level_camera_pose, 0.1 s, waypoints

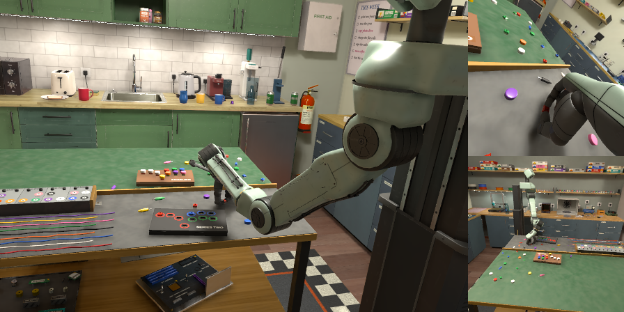R 11 629 1295, 0 100 0, 64 0 77, 3, tips 22 39 129, 25 70 130, 8 52 83, -13 48 74. Base. Camera 630, 2 31 95, 100 -7 0
R503657574500600500564500577003t500500500i500500500m500500500r500500500 B500500500

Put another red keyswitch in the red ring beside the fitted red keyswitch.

R497648569500600500556500583000t501504499i501496499m500500495r500501496
